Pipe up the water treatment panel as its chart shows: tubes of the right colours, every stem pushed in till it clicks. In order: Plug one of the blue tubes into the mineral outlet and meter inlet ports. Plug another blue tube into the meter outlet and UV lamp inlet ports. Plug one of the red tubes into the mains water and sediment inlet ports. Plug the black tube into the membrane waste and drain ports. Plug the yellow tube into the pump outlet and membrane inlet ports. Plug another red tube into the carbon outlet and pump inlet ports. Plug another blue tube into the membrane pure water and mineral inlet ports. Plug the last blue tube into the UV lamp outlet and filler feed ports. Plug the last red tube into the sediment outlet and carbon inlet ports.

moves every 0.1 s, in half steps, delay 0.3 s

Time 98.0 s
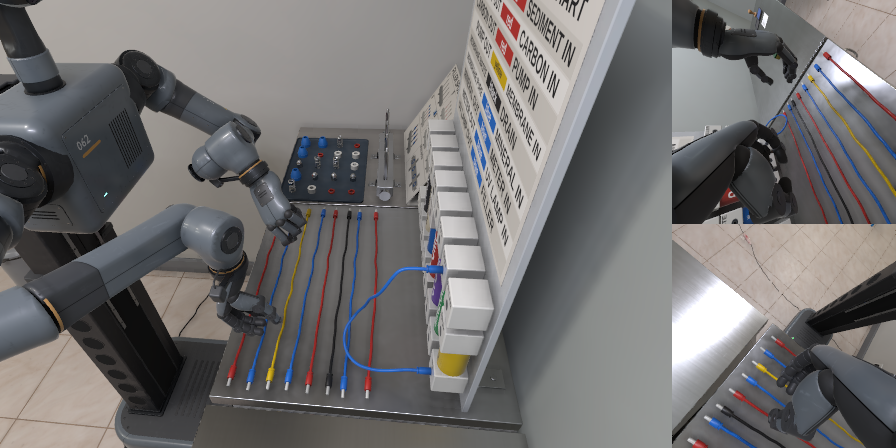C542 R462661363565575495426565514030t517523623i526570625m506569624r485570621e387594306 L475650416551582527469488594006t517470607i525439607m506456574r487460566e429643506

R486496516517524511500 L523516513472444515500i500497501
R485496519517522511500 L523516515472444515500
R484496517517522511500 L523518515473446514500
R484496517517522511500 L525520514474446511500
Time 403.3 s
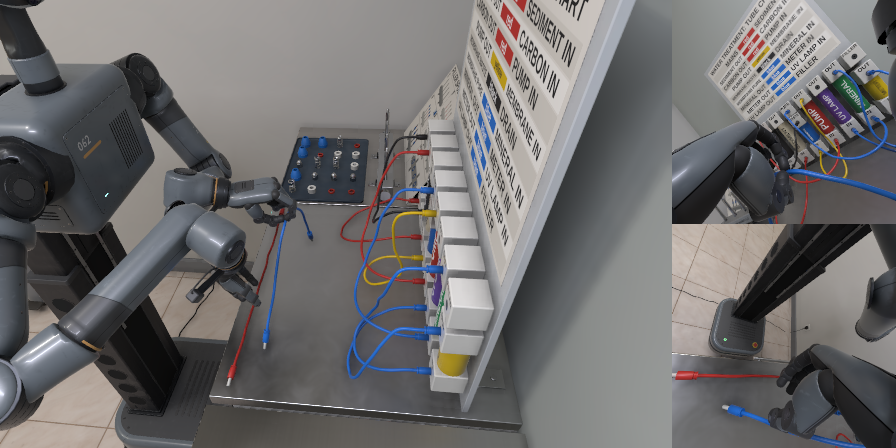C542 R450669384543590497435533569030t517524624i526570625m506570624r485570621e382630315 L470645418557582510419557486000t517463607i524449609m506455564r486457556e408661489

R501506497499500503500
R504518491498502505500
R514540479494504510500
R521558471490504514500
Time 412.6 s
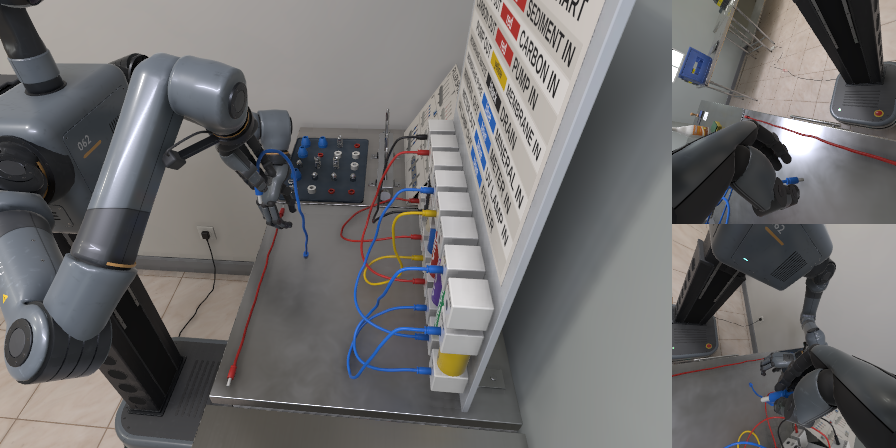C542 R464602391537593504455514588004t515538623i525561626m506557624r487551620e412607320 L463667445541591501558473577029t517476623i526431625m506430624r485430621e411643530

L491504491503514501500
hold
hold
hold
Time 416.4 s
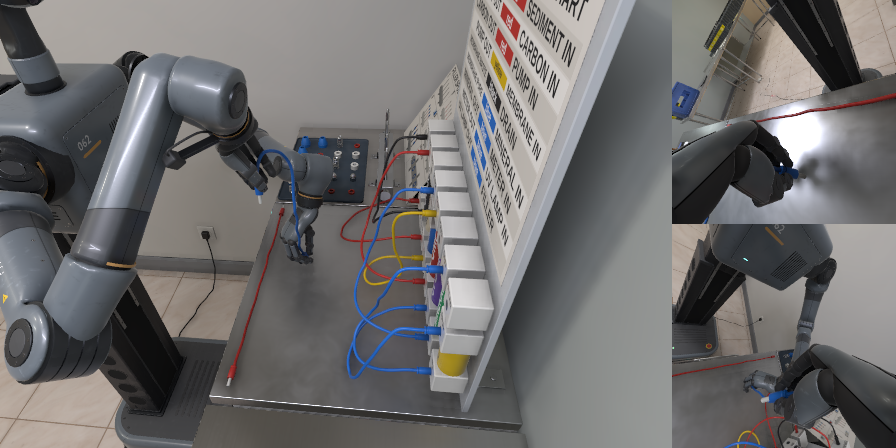C542 R464602391537593504455514588004t515538623i525560626m506557624r487551620e412607320 L476688433529595492577481561003t515461621i525439625m506443624r487446621e424644514

Li499511496
R499500498499498498500 L500496500i499512496
R503502492494494497500e497490495 L500488500t503488496r500501500
R506506481485482492500e494466488 L500466500501500497500
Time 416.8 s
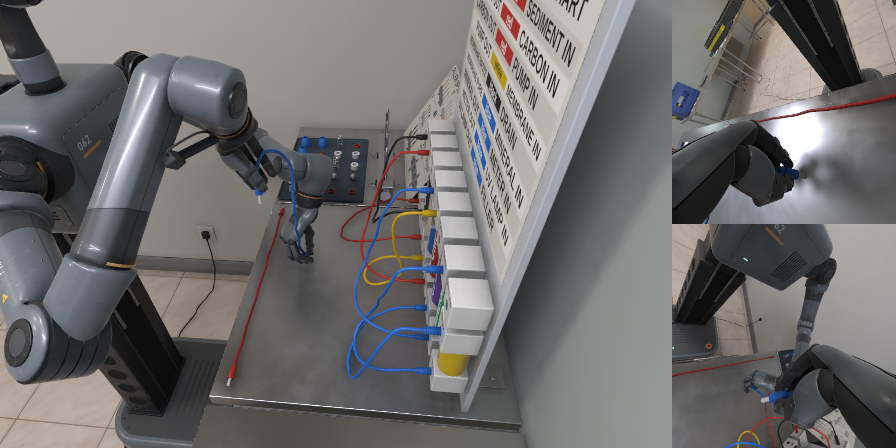C542 R464602391537593504455514588004t515538623i525560626m506557624r487551620e412607320 L476687433529595492577481561004t515462622i525440625m506443624r487447621e424644514

R511510469476470488500e492446484 L500446496501504493500
R515512459468460485500t503514495m500496498e489434483 L501432484502512483500
R516516453461456482500e484430481 L500426475503520471500
R518516448460452480500t503516494i499486495m500495498e476428483 L502426465505528457500
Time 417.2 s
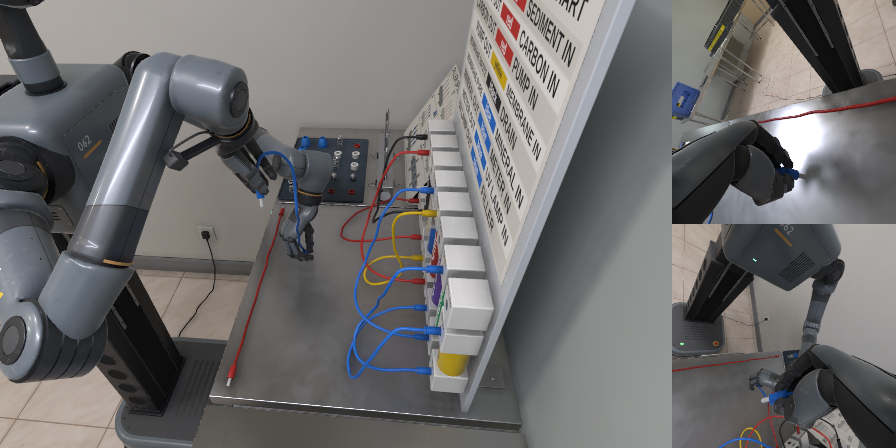C542 R465603389540592502450520584004t515538623i525560626m506557624r487551620e412604319 L476684433530595492577481561004t515463623i525440625m506443624r487449621e425643515

R517518446460452480500t503518493i499485494r500499500e478444489 L501432459506532447500
R515518447459452478500t504520493i499484494m500495498e477460490 L502434456505534445500
R518518448459452478500e476480488 L505434457505536445500t503486495i499513496m500504498
R518518448459452481500r500499500e475494486 L505434457505536445500t503484494i499514495m500505498
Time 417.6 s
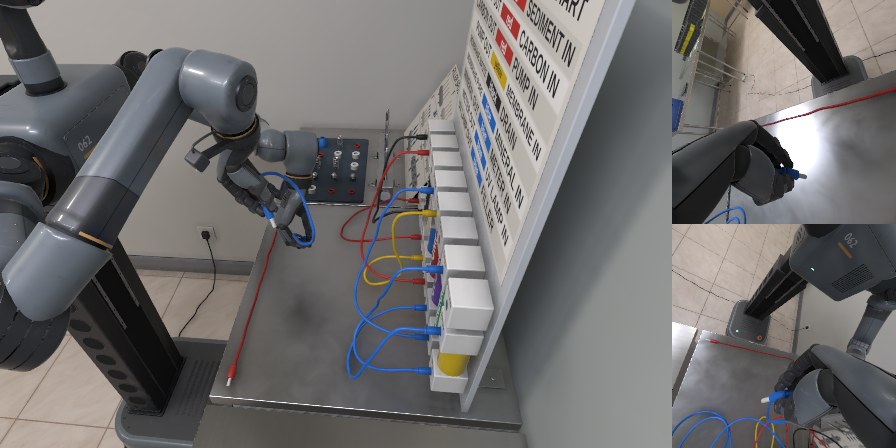C542 R469606379552585492431548554004t515538623i525560626m506556624r487551620e408589315 L477668428549587489578462549004t515462623i525440625m506443624r487449621e430638514

R518520448459452481500t504520492 L506436459505536445500t504482493i499515495
R518518448459452478500 L507436458505536445500t504481493
R517518446459450478500 L507436458505534445500m500505497
R519518445459452478500 L508436460505534445500i499516494m500506497
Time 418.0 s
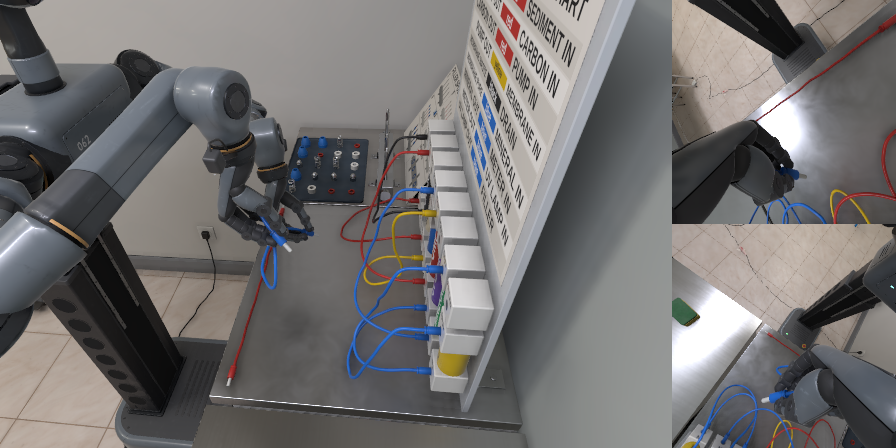C542 R473610367568573490428569509003t515539623i525560626m506556624r487550620e402584312 L478652417576560475565429527004t515462623i525440626m506444624r487449621e435633512

R521520444460452480500 L516440462505532450500
R525518449463454481500 L537452467504526460500e513480495
R538514456467462484500 L560468476503518471500
R564510467477474487500 L583482482501510484500
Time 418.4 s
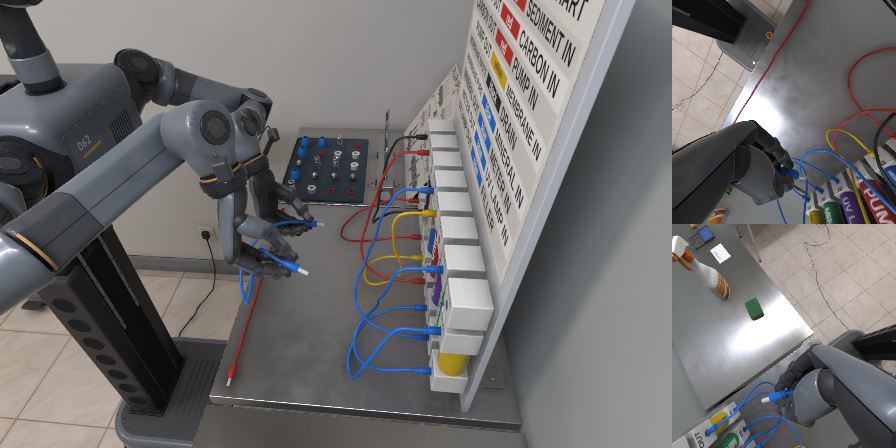C542 R478613355581559497445574462003t515539623i525560626m506556624r487549620e392583308 L480637407585527456534407510003t515462623i525440626m506444624r487449621e440626511

R590508478489486492500 L604494487
R607506485495494496500 L613500491500502500500
R611504492 L610502490
R598506498 L595500487
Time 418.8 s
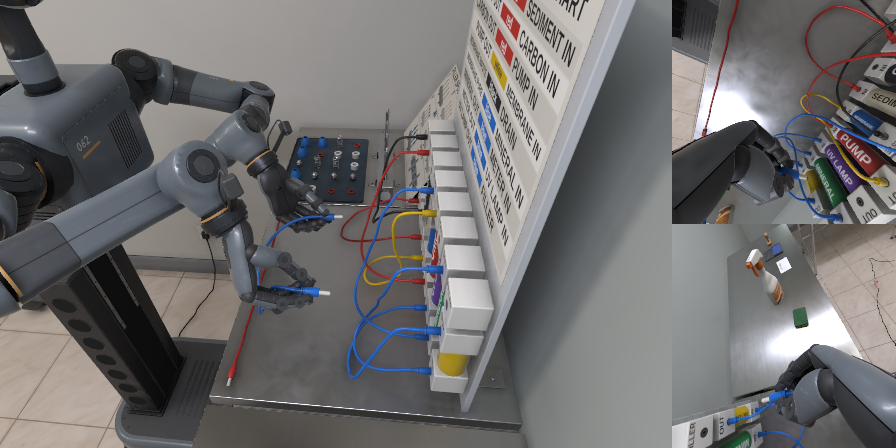C542 R487616345586550508468566432003t515539623i525560626m506556624r487549620e385584306 L492628401582509444513401503003t515462623i525441626m506444624r487449621e443621509

R579510504 L576498481
R558518512 L552498471
R543524518 L535498464498498501500
R535530520 L529500460
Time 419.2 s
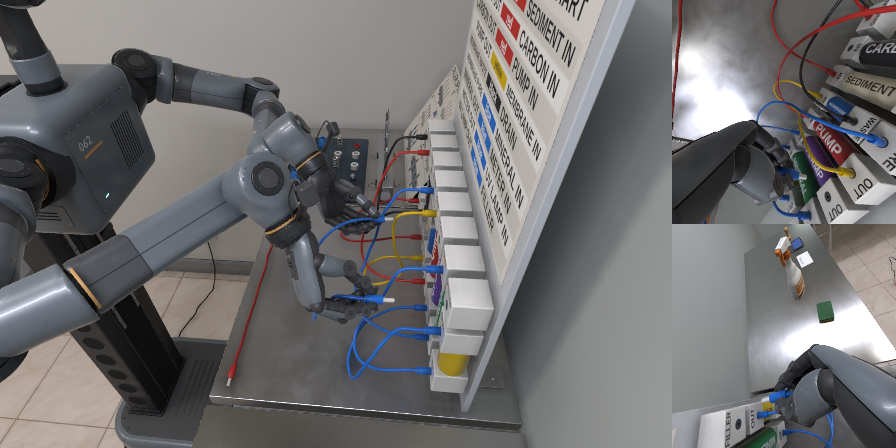C542 R510618342586550510471565430003t515539623i525560626m506556624r487549620e401592311 L516628398582509443512401503003t515462623i525441626m506444624r487449621e447616503

R533530521t504516494i499486495 L527500461
R530526518t504514495i499487496m500496498 L524500467
R521518514 L517498476
R511510508 L508500489i499515494r500501500
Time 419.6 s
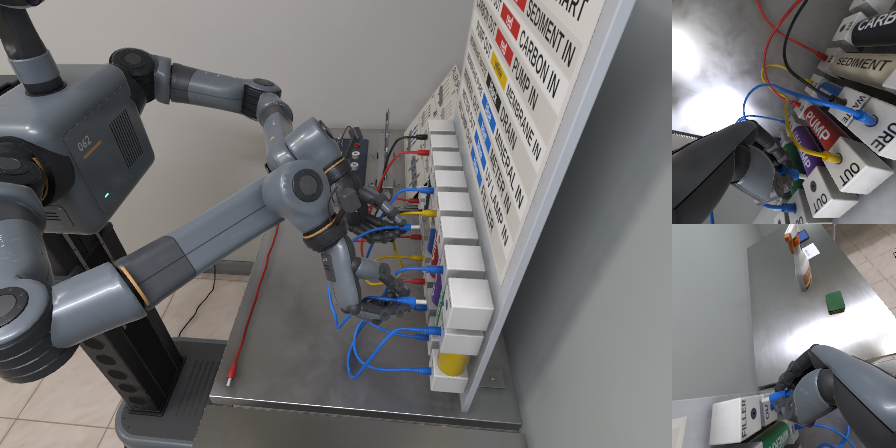C542 R521623345587549510471565430003t515539623i525560626m506556624r487549620e411597317 L525628390582508443512401503003t515462623i525441626m506444624r487449621e450613493

L503498496t503487496i499512496m500504498
hold
R498500501
hold
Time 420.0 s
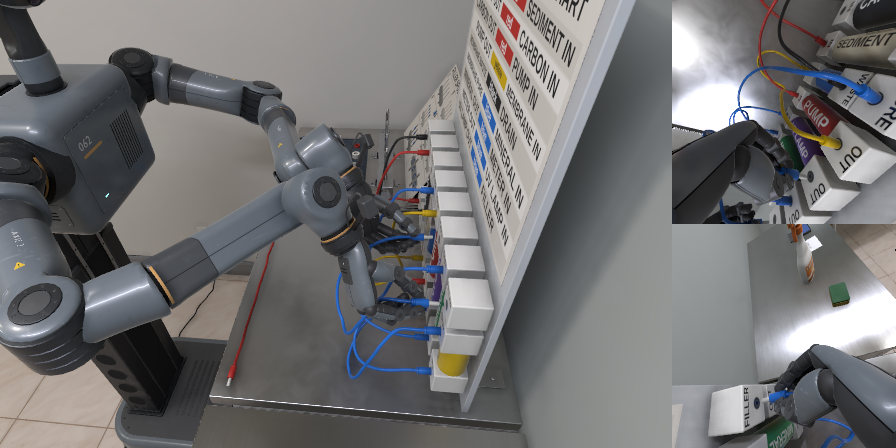C542 R526627348587549510471565430004t515538623i525560626m506556624r487549620e415599320 L529628384582509444513401503003t515462623i525441626m506444624r487449621e451611487

hold
hold
hold
R503500501500502500500 L501498502
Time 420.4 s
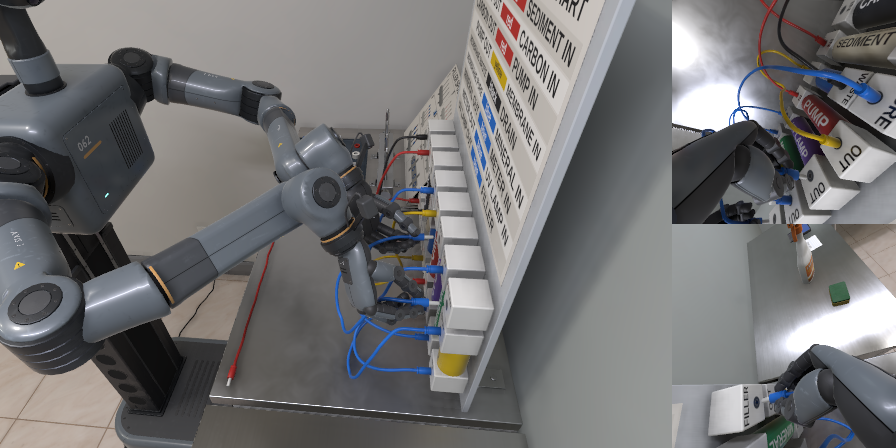C542 R526627348587549510471566430004t515538623i525560626m506556624r487549620e415600320 L529628384582509444513401503004t515463623i525441626m506444624r487450621e451611486

R508502503500504500500 L504498503500498504500
R513504502499506498500 L506498503501498506500
R515504503501506497500 L509498500500498504500
R514502502501504497500 L510498497499498503500
R509502500499502498500 L508498498
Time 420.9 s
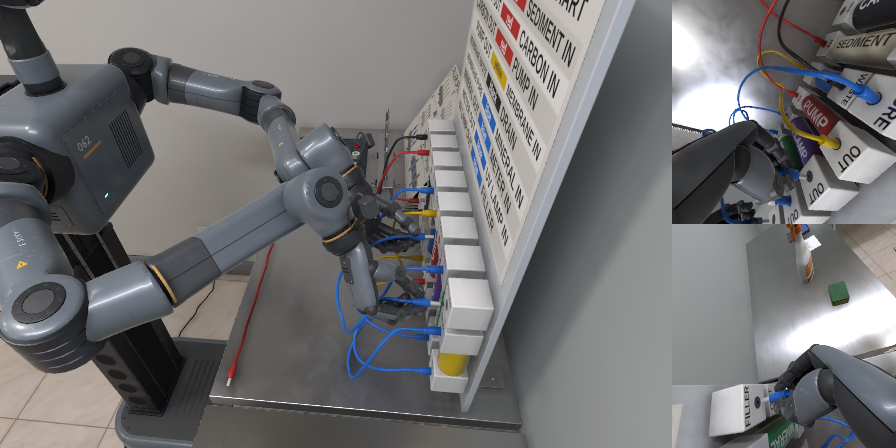C542 R527627348587549508470566431004t515538623i525560626m506556624r487549620e416600321 L530628385582510444514401503004t515463623i525441626m506444624r487450621e451611486

R506502499 L506498499
R504500500 L504500500
R504500500
hold
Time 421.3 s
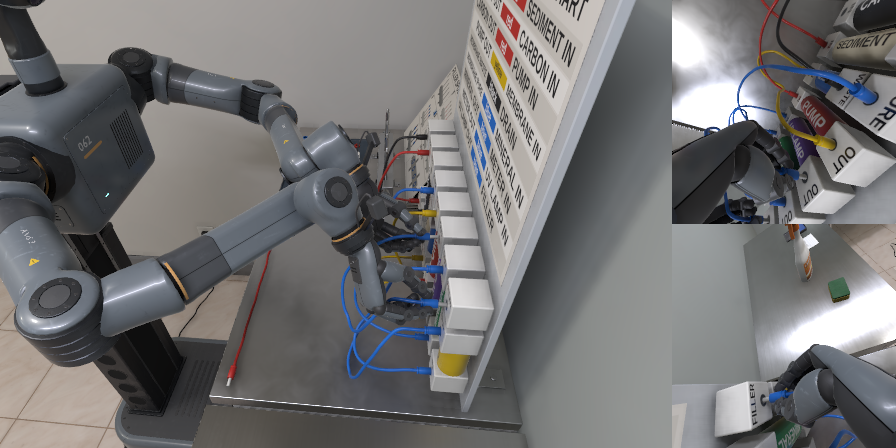C542 R530628348588547505469566432004t515538623i525560626m506556624r487549620e418601323 L532628384583512445516401503004t515463623i525441626m506444624r487450621e451610484

Rt503515494m500495498
Rt504517494i499485495r500499500 Lt504485495i499513496
Rt504519492i499484494m500494497
Rt504520492 Lm500505498
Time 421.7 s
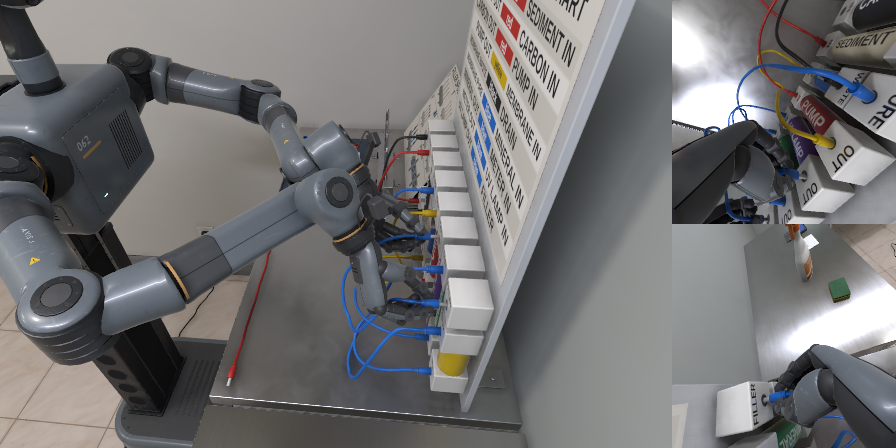C542 R530628348588547505469566432004t515538623i525560626m506556624r487549620e419601324 L532627384583512445516401503004t515463623i525441626m506444624r487450621e451610484

Lt504483494i499514495
Rt505521492i499483494 L504500500t505477491i499517493m500507497
R507500501t506529486i498479491m500491496r500499499 L507500501t506470487i498521491m500509496
R509500500t506530486i498478491 L511500499t506469486i498522491r500501500
R513502500 L515500499m500510495
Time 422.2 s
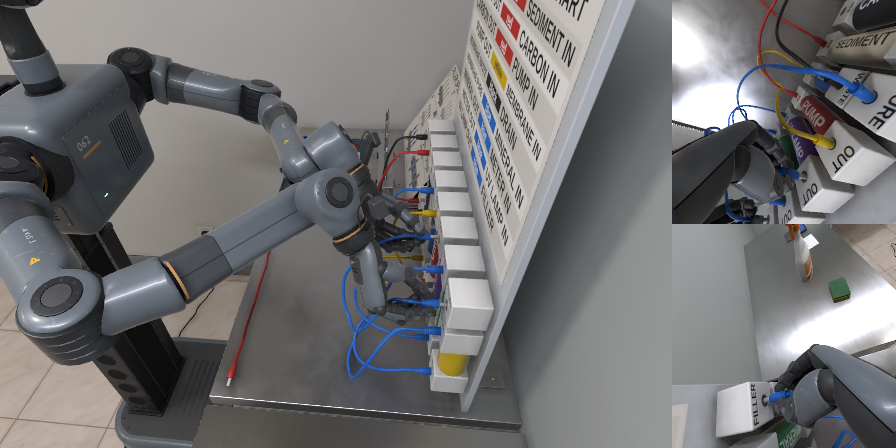C542 R530628348588547505469566432003t515538623i525560626m506556624r487548620e419601324 L532628384583512445516401503004t515463623i525441626m506444625r487450621e451610484

R514502502r500499500 L517500498i498523490
R514504502
hold
R512504501
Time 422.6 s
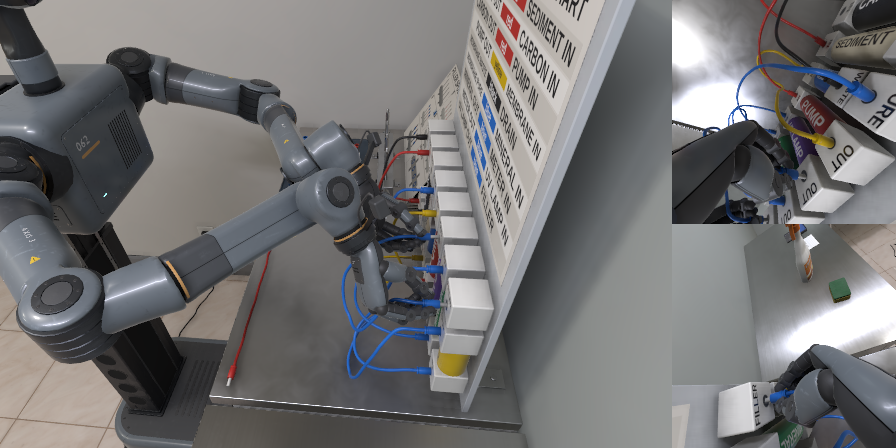C542 R531628348588547505469566432001t513540623i525560626m506555624r487548619e419601324 L532627384583512445516401503002t514461623i525441626m506444625r487450621e451609483

L516502501
Rt507529486i498477490m500491496r500498499
hold
hold
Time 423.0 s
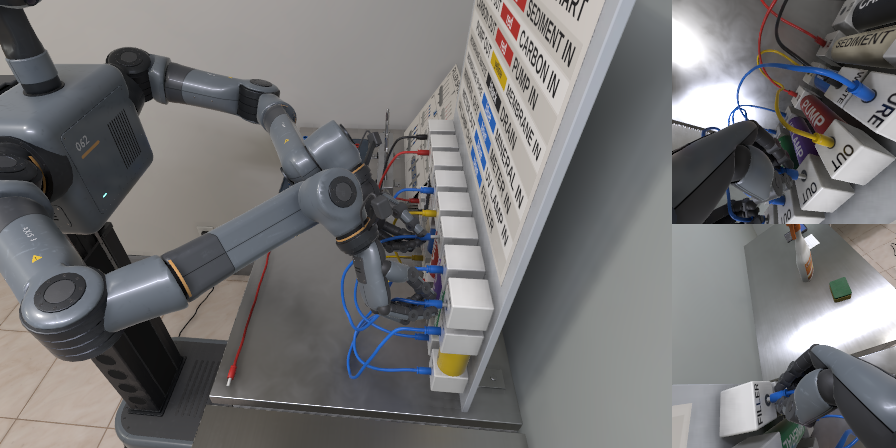C542 R531628348588547505469566432001t513540622i525560626m506555624r487547620e420601325 L532627384582512445517401503002t513461623i525441626m506444625r487450621e451609483

L513502500
L509502500
L503502501
L496502500
L494504497
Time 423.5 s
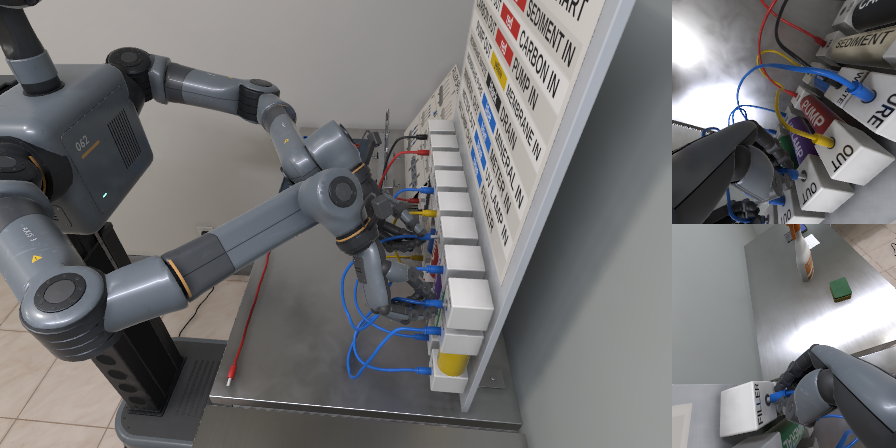C542 R531628348588547505469566432001t513540623i525560626m506555624r488546619e420601325 L532627384583512445517401503002t513461623i525441626m506444625r487450621e451609483

L497506495t507475489i498519492m500509496r500501500
L506504495t506478491i499518493m500508496
L512500498
L511500499
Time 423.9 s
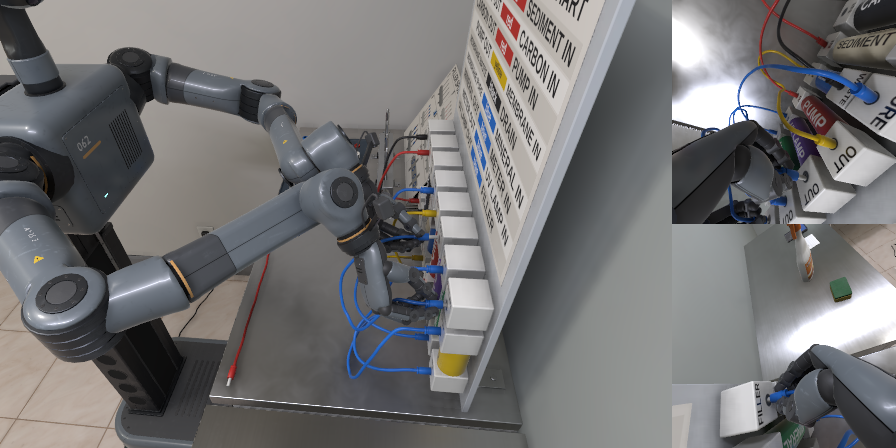C542 R532628348588547505469566432001t513540622i525560626m506555624r488546619e420601325 L531628384583512445516401503002t513461623i524442626m506444625r487450621e451610484

Lt506476490m500509496
L509502500t507473488i498520492m500510496
Lt507470486i498522491m500511495
L508502503t508469485i498523490
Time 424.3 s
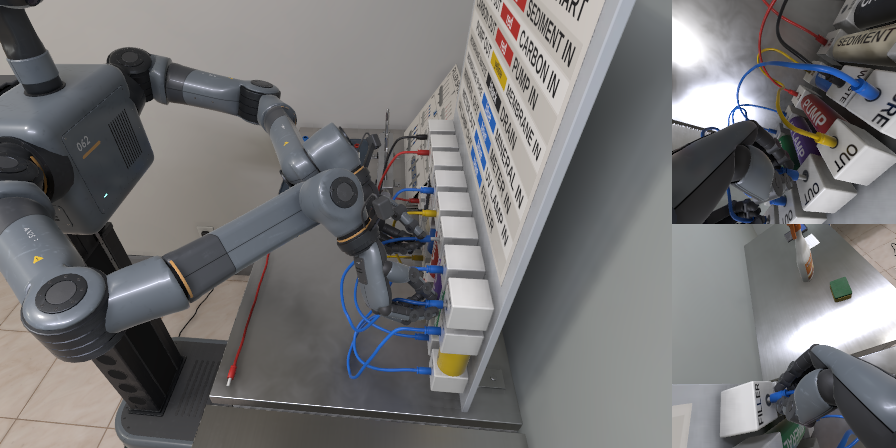C542 R532628348588547505469566432001t513540622i525560626m506555624r488546619e420601325 L532628383583512445516401503003t513462623i525441626m506444625r487451621e451610483

hold
hold
hold
hold
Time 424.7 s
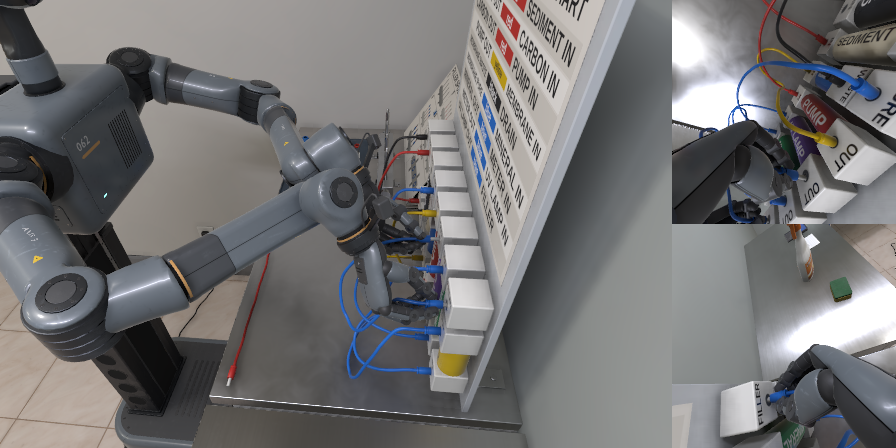C542 R532628348588547505469566432001t513540622i525560626m506555624r488546619e420601325 L532628383583512445516401503002t513461623i524442626m506444625r487451621e451610483

L504500500
L501500502
L490502503498500501500
L482502505496500500500t508472487i498521491
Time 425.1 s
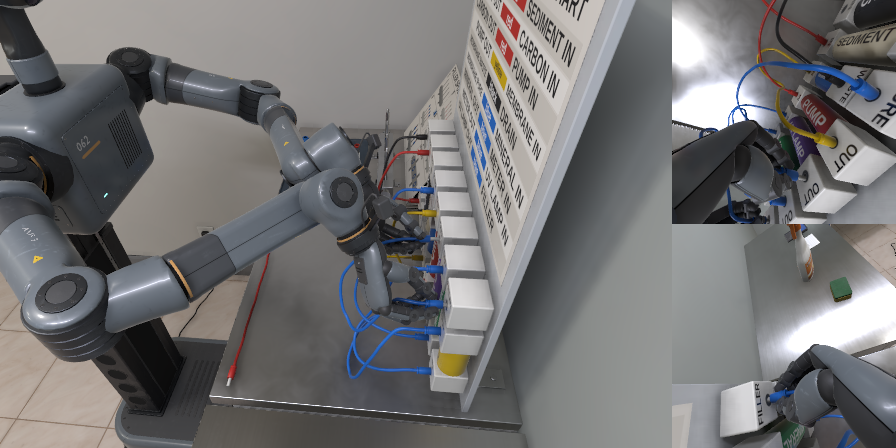C542 R532628348588547505469566432001t513540622i525560626m506555624r488546619e420601325 L532628383583512445516401503002t513461623i524442626m506444625r487451621e451610483

L485500506494500501500t507478491i499518493m500509496
L493500504494500501500
L498500501
L501500502498500501500
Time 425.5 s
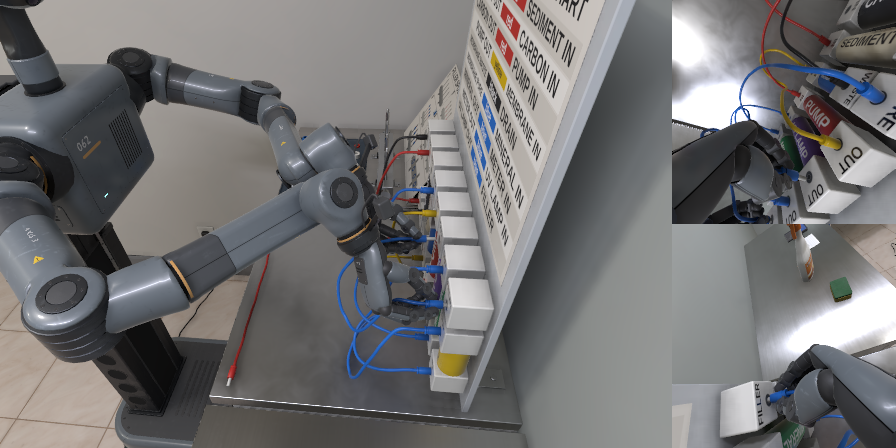C542 R532628348588547505469566432001t513540622i525560626m506555624r488546619e420601325 L530628384583511445516401505002t513461623i524442626m506444625r487451621e451611485

hold
hold
hold
hold
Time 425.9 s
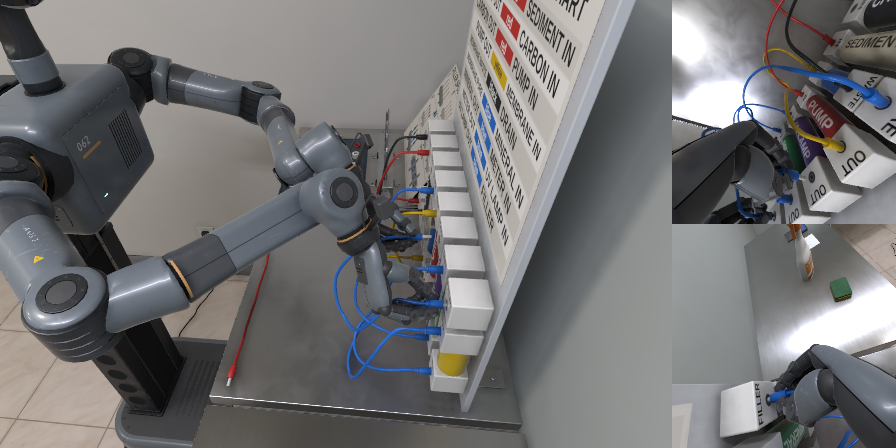C542 R532628348588547505469566432001t513540622i525560626m506555624r488546619e420601325 L529628384583510444516402507003t513462623i524442626m506444625r487451621e451612487

hold
L504502500
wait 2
L503502501
hold
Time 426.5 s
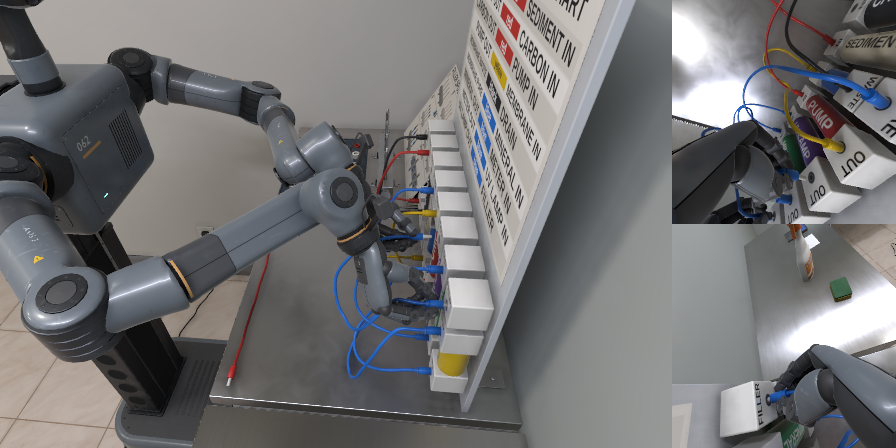C542 R532628348588547505469566432001t513540622i525560626m506555624r488546619e420601325 L529628385583510444517402508003t513462623i524442626m506444625r487451621e451612487

hold
L505502502500502504500
L510500502501502506500
L514500502500504509500
L515502499501504511500
L517500498
L514500497
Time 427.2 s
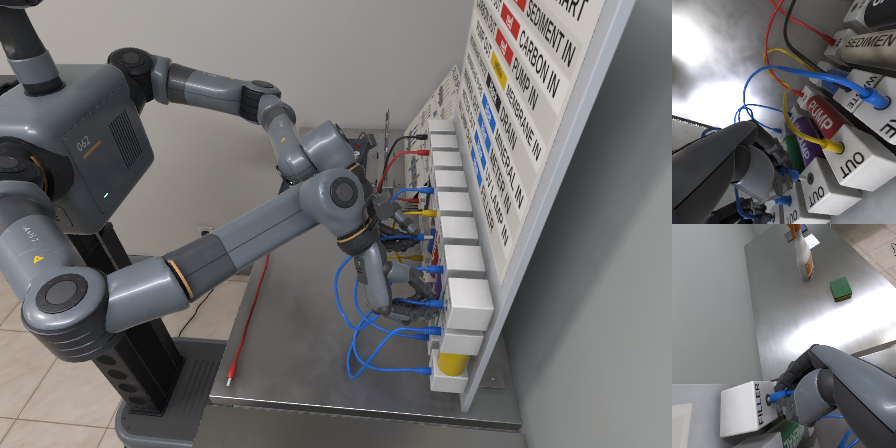C542 R532628348588547505469566432001t513540622i525560626m506555624r488546619e420601325 L530628385582512444519402507003t513462623i524442626m506444625r487451621e451611486

L510502497
L509502500
hold
hold
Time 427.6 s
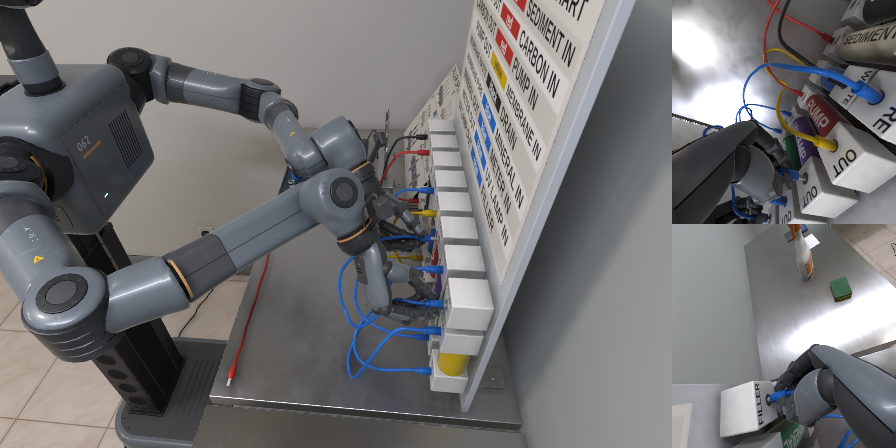C542 R532628348588547505469566432001t513540622i525560626m506555624r488546619e420601325 L533628384580516442524403506003t513462623i524442626m506444625r487451621e452609484

hold
L507500501t506476490i498519493
L512500501t507473488i498521491m500510495
L513500500t507470486i498522490
L513500500t508469485i498523490m500511494
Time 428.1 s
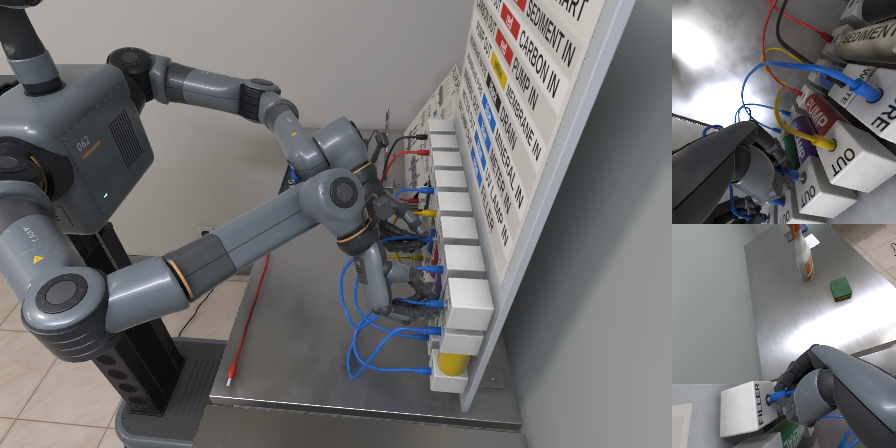C542 R532628348588547505469566432001t513540622i525560626m506555624r488546619e420601325 L533628384580516442524403506003t513462623i524441626m506444625r487451621e452609483

L511500499
hold
L507500501
hold
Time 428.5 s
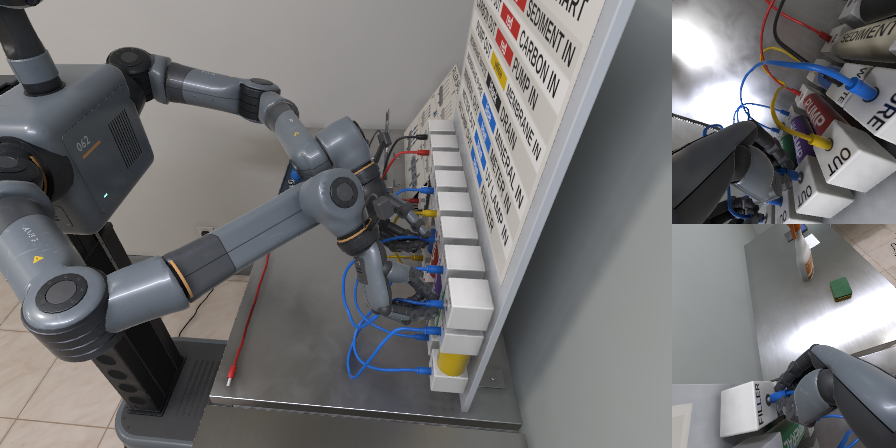C542 R532628348588547505469566432001t513540622i525560626m506555624r488546619e420601325 L535628384580516442524403506002t512461623i524442626m506444625r487451621e452608482

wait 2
L511500499
L515500499
L522500500
L527500500
L530500500
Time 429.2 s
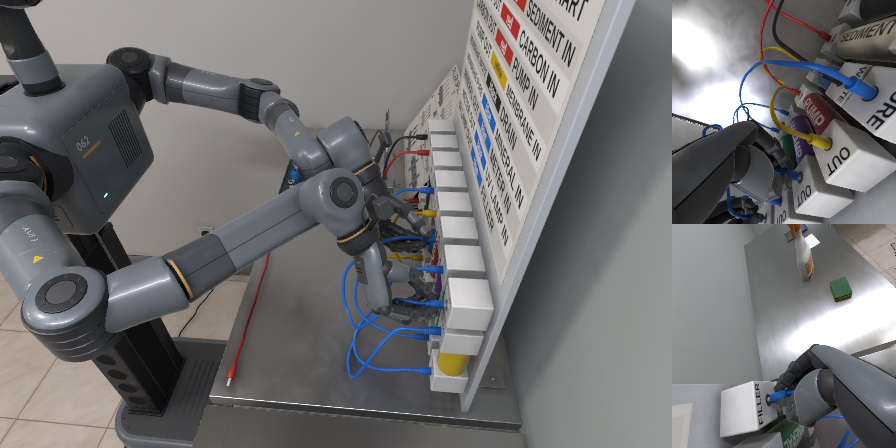C542 R532628348588547505469566432001t513540622i525560626m506555624r488546619e420601325 L535628384580516442524403506002t512461623i524442626m506444625r487451621e452608482

L527502500
L525500500
hold
hold
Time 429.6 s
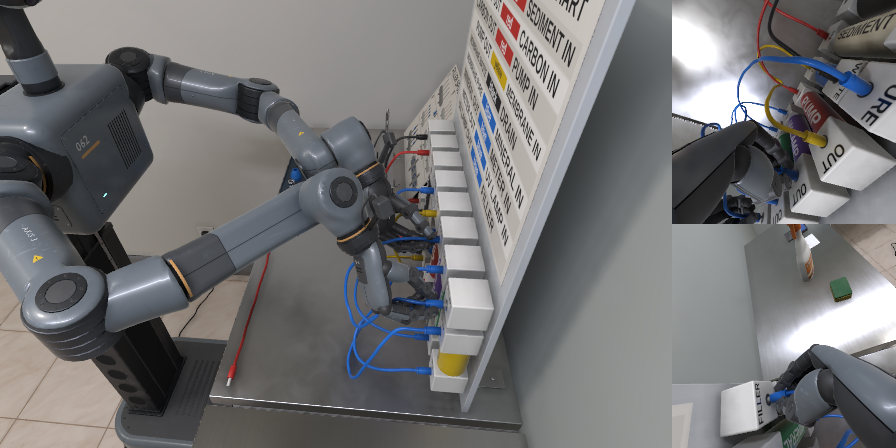C542 R532628348588547505469566432001t513540623i525560626m506555624r488546619e420601325 L537628383580516442524403506002t512461622i524442626m506443625r487451621e452607480

R510504502 L523502501
R514504502 L521502501
R522504502 L516502501
R528506501 L510502502
R530506502 L509504500
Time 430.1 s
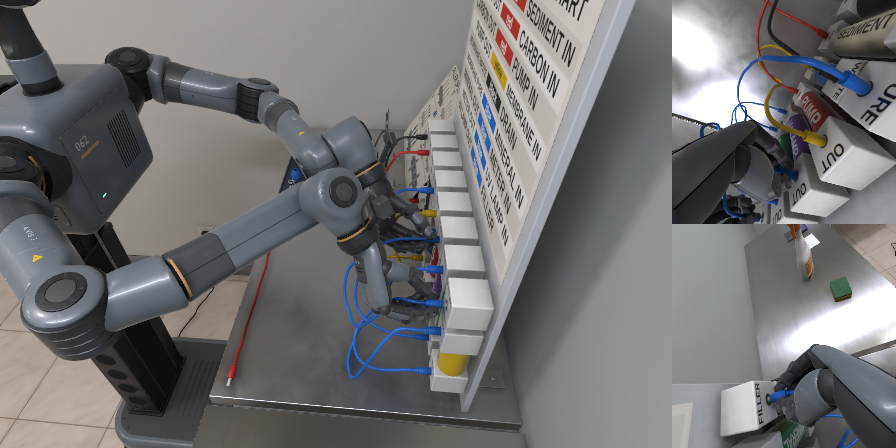C542 R532628348588547505469566432001t514540623i525560626m506555624r488546619e420601325 L537628383580517442524403506002t512460622i525441626m506443625r487451621e452607480

R530506502 L508504498
R524504503 L507502501
hold
L509504500
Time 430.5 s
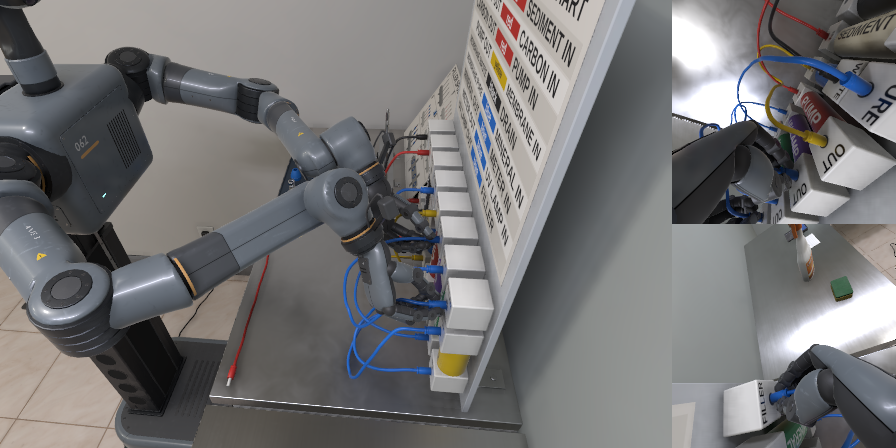C542 R534628348588547505468566432000t512541622i525560626m506555624r488546619e421601327 L536628383580516442524403506002t512461622i525441626m506443625r487451621e452608480

R522504504
hold
R522506502
hold
R517504502 L507504501
